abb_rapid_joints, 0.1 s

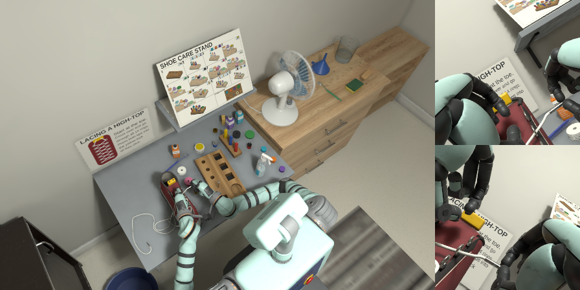R joints 46 27 -63 106 -27 -76 117, 560 5 145, 81 26 -53, 55 -1 83, 0, tips 15 32 90, 16 44 92, 6 37 57. L joints 23 20 -25 122 11 -60 60, 543 72 162, 57 -36 -74, -78 4 -62, 6, tips 14 -26 91, 15 -53 91, 5 -37 62. Torso joints 233. Base. Camera -18 365 1505, 42 -36 -83, -62 -78 3
T_ROB_R: MoveAbsJ [45.6,27.4,-63.1,106.0,-27.0,-76.3,117.3], vmax, fine, tool0;
T_ROB_R: g_MoveTo 0.0;
T_ROB_R: Set_thumb [14.7,31.7,90.3];
T_ROB_R: Set_index [15.8,43.6,91.8];
T_ROB_R: Set_middle [5.5,36.9,57.4];
T_ROB_L: MoveAbsJ [22.9,20.0,-25.1,122.4,11.0,-60.2,60.0], vmax, fine, tool0;
T_ROB_L: g_MoveTo 6.2;
T_ROB_L: Set_thumb [14.4,-26.1,90.8];
T_ROB_L: Set_index [14.9,-53.2,91.4];
T_ROB_L: Set_middle [5.4,-36.5,61.8];
Set_torso [233.3];
Set_base [0.0,0.0,0.0];

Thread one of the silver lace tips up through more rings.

T_ROB_R: MoveAbsJ [45.1,24.7,-62.3,106.0,-25.4,-81.8,112.8], vmax, fine, tool0;
T_ROB_R: Set_thumb [15.1,34.6,88.6];
T_ROB_R: Set_index [16.8,41.2,89.9];
T_ROB_R: Set_middle [5.4,36.9,57.3];
T_ROB_L: MoveAbsJ [23.5,24.2,-24.7,121.3,18.0,-52.0,59.2], vmax, fine, tool0;
T_ROB_L: g_MoveTo 6.6;
T_ROB_L: Set_thumb [14.5,-26.1,90.8];
T_ROB_L: Set_index [14.8,-53.2,91.3];
T_ROB_L: Set_middle [5.4,-36.6,62.0];
